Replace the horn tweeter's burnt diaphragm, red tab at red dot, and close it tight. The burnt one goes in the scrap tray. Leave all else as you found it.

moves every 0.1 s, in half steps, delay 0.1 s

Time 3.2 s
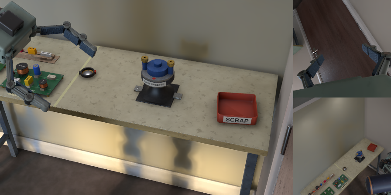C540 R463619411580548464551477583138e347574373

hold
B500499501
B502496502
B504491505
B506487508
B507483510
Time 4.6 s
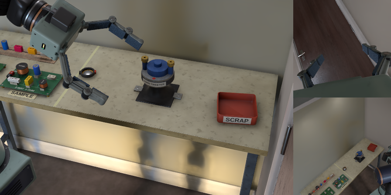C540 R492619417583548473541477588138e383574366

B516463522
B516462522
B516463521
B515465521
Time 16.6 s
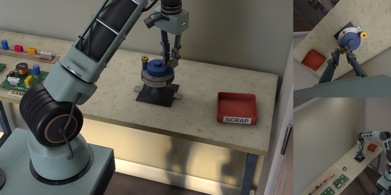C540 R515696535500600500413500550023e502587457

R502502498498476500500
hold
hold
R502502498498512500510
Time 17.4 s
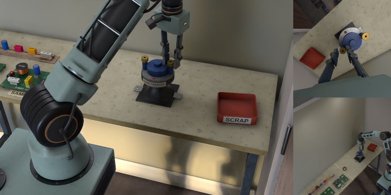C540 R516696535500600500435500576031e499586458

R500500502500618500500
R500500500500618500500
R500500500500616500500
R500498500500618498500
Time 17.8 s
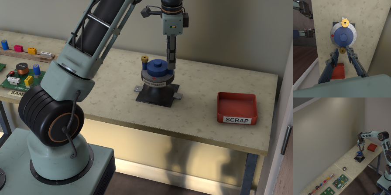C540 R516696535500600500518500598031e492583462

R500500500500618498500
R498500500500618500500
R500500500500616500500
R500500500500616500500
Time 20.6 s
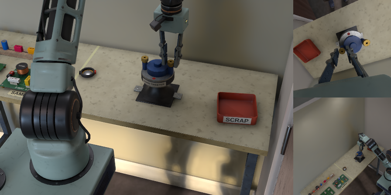C540 R515696535500600500405500532024e458586482

R500500500500402500500
R500500500500386500500
R500500500500384500492
R498500500500380500500
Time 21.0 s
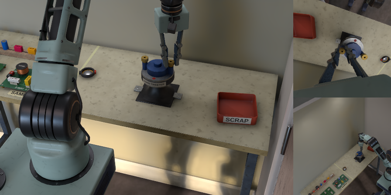C540 R516696535500600500406500465023e462584480

R498500500500382500500
R496500499500384502500
R496500499498382502500
R496500499498384502500
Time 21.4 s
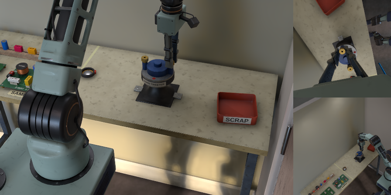C540 R516696535500600500468500405023e468582476

R496500497498382502500
R496500497498382502500
R496500497498384502500
R497500495498384502500
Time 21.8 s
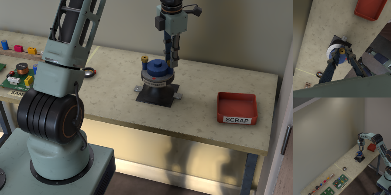C540 R516696536500600500553500415023e474581472

R497500495498382500500
R497500495496382499500
R497500493496382499500
R497500493498384500500e533502481
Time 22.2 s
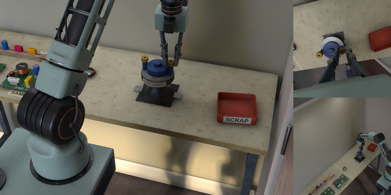C540 R515696536500600500600500499023e481581468

R499500494498382500500
R499500494498384500500
R499500494498384500500
R501500494498382500500
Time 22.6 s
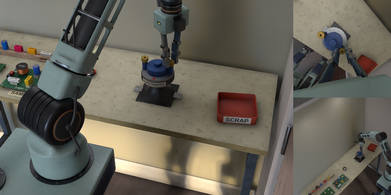C540 R515696536500600500564500577023e488582464

R501500494498382500500
R501500496498382500500
R501500496498382500500
R501500496498382500500
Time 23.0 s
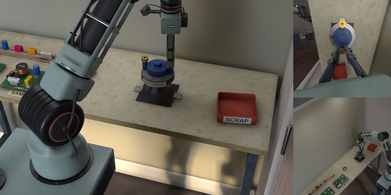C540 R515695535500600500492500600023e493583461

R500502498498384500500
R500502498498382500500
R500502498498392500500
R500502500498430500500
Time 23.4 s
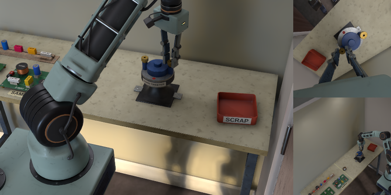C540 R515695535500600500413500550023e501586457

R500502500498474500500
hold
hold
R500502500498512500510
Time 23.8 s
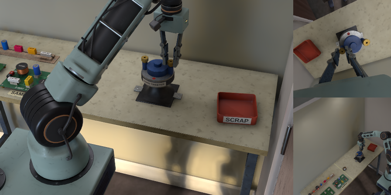C540 R515695535500600500408500540023e502587457

R500502500498530500508
R500500500500564498500
R500498500500598498500
R498498500500614500500
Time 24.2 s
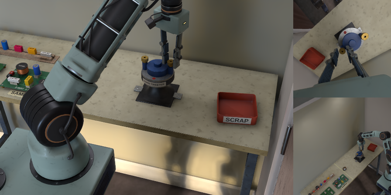C540 R515696535500600500428500569031e500586458

R500500502500616500500
R500500500500618500500
R500498500500618498500
R500500500500616498500
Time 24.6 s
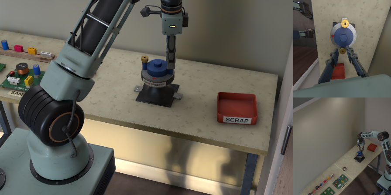C540 R515695535500600500519500598031e491582462

R500500500500616500500
R500500500500616500500
R500500500500618500500
R500500500500618500500
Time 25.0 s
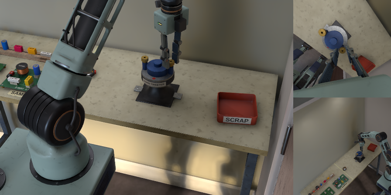C540 R515696535500600499588501548031e485581466

R500500500500616498500
R500500500500616498500
R500500500500616500500
R500498500500618500500
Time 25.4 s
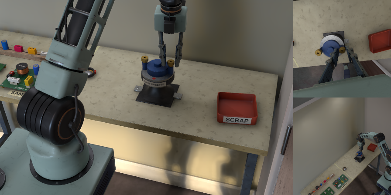C540 R515696535500600500592500462031e479580469

R500500500500616500500
R500500500500618500500
R500500500500618500500
R500500500500618498500
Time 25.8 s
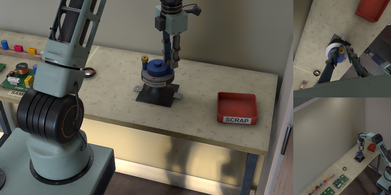C540 R515695535500600499529500404031e473581473

R500500500500616498500e478504513
R500500500500618500500
R500500500500616500500
R500502500500618500500
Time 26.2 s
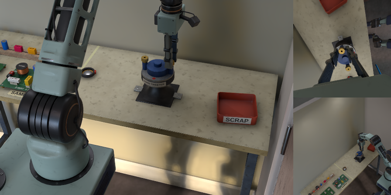C540 R515695535500600499454499411031e469581475

R498502500500618500500
R500500500500618498500
R500500500500618498500
R500500500500614500500
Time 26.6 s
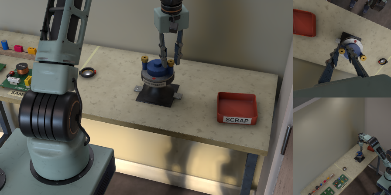C540 R515696535500600500400500491031e461584480

R500500500500608500500
R500500500500568500500
hold
hold
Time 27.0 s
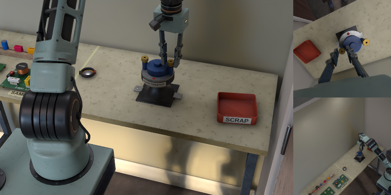C540 R515696535500600500409500542031e458586482

hold
R500500500500488500486
R500500500500472500500
R500500500500436500500
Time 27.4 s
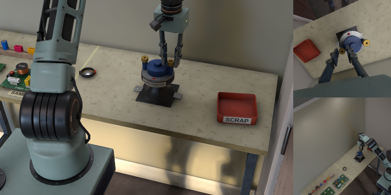C540 R515696535500600499405500532024e458585482

R500500500500402500500
R500500500500384500500
R498500500500382500492
R498500500500382500500
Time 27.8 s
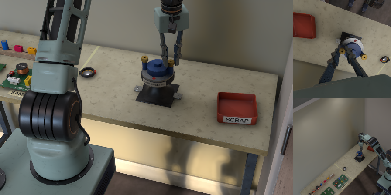C540 R516696535500600499411500454023e464583478

R498500500500384500500
R496500499500382500500
R496500499500382502500
R496500499500384502500
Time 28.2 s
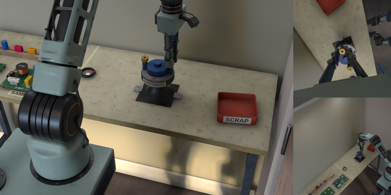C540 R516695535500600500479500402023e470581474

R494500497498382502500
R494500497498382502500
R495500495498382502500
R495500495498382502500
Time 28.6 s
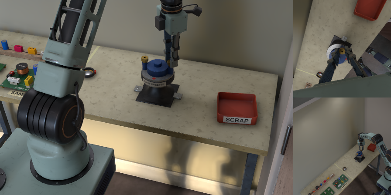C540 R516695536500600500563500422023e476580471

R495500495498384502500
R497500493498382500500
R497500493496382499500
R497500493496382499500
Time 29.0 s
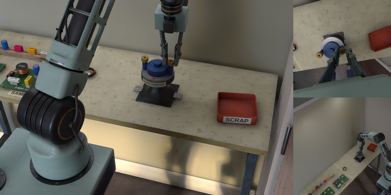C540 R515695536500600501600500499023e482581467

R499500494498382500500
R499500494498380500500
R499500494498382500500
R501500494498386500500
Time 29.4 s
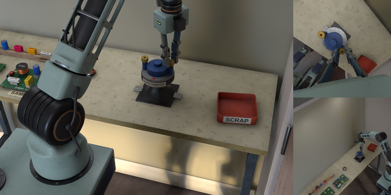C540 R515695536500600500572500569023e486581465

R501500494498382500500
R501500494498382500500
R501500496498382500500
R503500496498382500500e535514483
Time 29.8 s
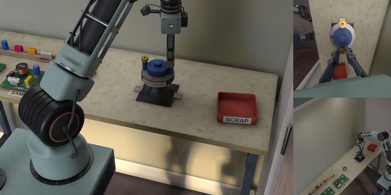C540 R515695535500600500481500598023e494583461

R502500498498384500500
R502500498498384500500
R500500498498390500500
R500500500498432500500
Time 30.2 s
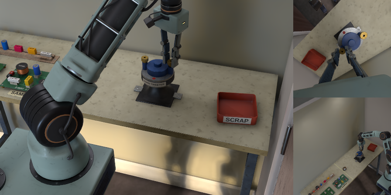C540 R515695535500600500413500550023e501587457

hold
hold
hold
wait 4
R498500502500510500510
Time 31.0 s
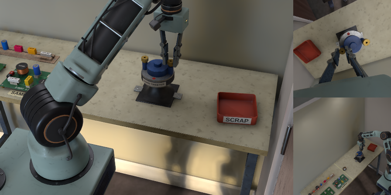C540 R515695535500600500408500540023e502587457

R498500502500528500508
R500502500498564498500
R500500498500598498500
R500500500500614500500
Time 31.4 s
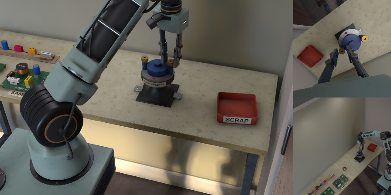C540 R515695535500600499427500569033e498585459

R500498500500618500500
R500500500500616500500
R500500500500616498500
R500500500500616498500
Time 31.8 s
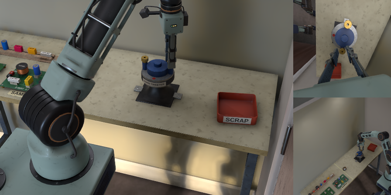C540 R515695535500600500507501600031e492582462

R500500500500618500500
R500500500500616500500
R500500500500616500500
R500500500500616500500
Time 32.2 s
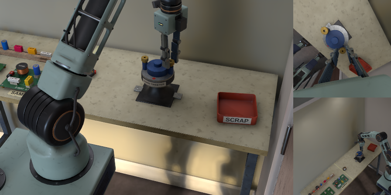C540 R515695535500600499582501557031e485581466

R500498500500618498500
R500498500500618498500
R500500500500616500500
R500502500500616500500
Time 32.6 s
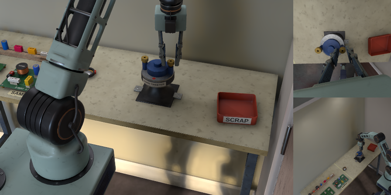C540 R515695535500600500596500473031e479580469

R500500500500616500500
R500500500500618500500
R500500500500616500500
R500500500500618498500
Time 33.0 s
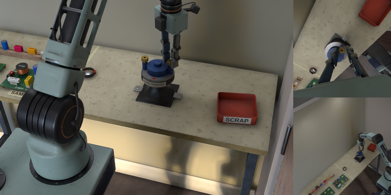C540 R515695535500600499550500413031e474580472

R500500500500616498500
R500500500500618500500
R500500500500616500500
R500500500500618500500
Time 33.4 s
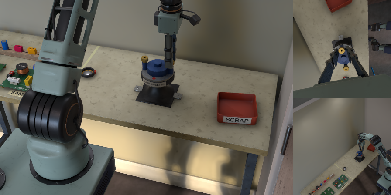C540 R515695535500600499465499406031e468581475

R500500500500618500500
R500500500500616498500
R500502500500616498500
R498502500500616500500e477510515
